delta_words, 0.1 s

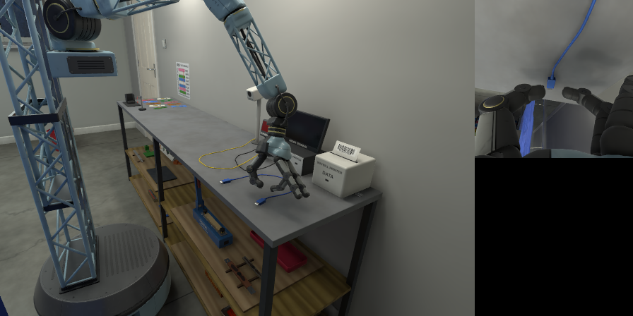R 107 435 785, -15 93 -32, 80 -8 -59, 28, tips 0 -27 158, 30 125 157, 0 25 160, -30 125 157. Camera 480, 1 38 92, 100 -2 0

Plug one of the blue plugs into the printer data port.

R left 1 down 3 near 2 tipaway 0 close 1t500500500i500500500m500500500r500500500
